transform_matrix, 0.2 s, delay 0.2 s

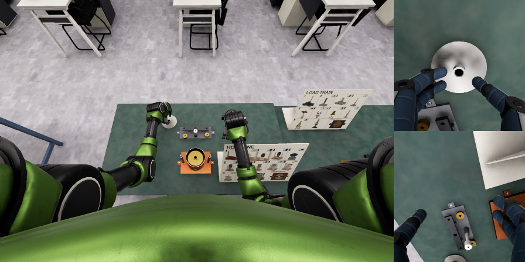R 461 -173 181, 0 0 -100, -98 20 0, 102, tips 0 -60 145, 12 59 147, -12 59 147. L 597 197 53, 0 0 -100, 95 -31 0, 38, tips 0 28 145, 12 -27 147, -12 -27 147. Base. Head 0 66. Camera 93 0 968, 41 0 -91, 0 -100 0
right matrix: -0.201 -0.980 -0.001 0.461 -0.980 0.201 0.001 -0.173 0.000 0.001 -1.000 0.181; gripper: 0.102; thumb: 0.000 -0.060 0.145; index: 0.012 0.059 0.147; middle: -0.012 0.059 0.147
left matrix: 0.314 0.949 -0.001 0.597 0.949 -0.314 -0.004 0.197 -0.004 0.000 -1.000 0.053; gripper: 0.038; thumb: 0.000 0.028 0.145; index: 0.012 -0.027 0.147; middle: -0.012 -0.027 0.147
base: 0.000 0.000 0.000
head: -0.002 1.149

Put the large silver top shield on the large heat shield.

right matrix: -0.201 -0.980 -0.001 0.461 -0.980 0.201 0.001 -0.173 -0.001 0.001 -1.000 0.181; gripper: 0.103
left matrix: 0.306 0.952 -0.001 0.600 0.952 -0.306 0.005 0.197 0.004 -0.003 -1.000 0.037; index: 0.012 -0.026 0.147; middle: -0.012 -0.026 0.146
